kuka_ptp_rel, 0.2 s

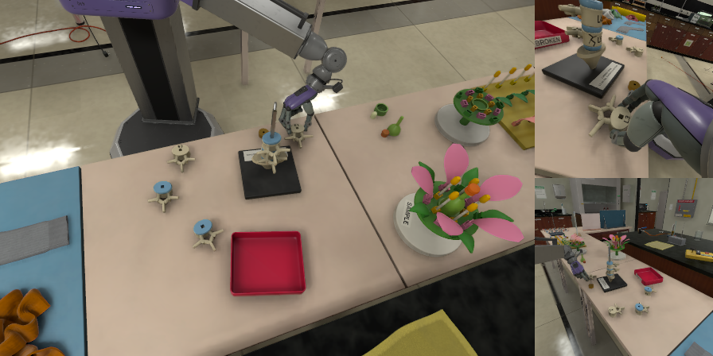R joints -72 73 283 -35 -98 162, 385 609 803, 40 8 -91, 20 -98 0, 38, tips 15 18 122, 23 71 123, 6 71 123, -8 28 64, -16 31 56. Torso joints 705. Base. Camera 1023 482 1551, -51 4 -86, -1 100 6

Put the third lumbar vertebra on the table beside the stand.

GRIP(36.8)
SET_thumb({thumb_x 0.1, thumb_y -14.1, thumb_z 2.5})
SET_index({index_x 0.5, index_y 7.4, index_z 0.8})
SET_middle({middle_x 0.1, middle_y 7.2, middle_z 1.9})
SET_ring({ring_x 0.2, ring_y -0.2, ring_z 2.0})
SET_little({little_x 0.0, little_y 0.0, little_z -1.5})
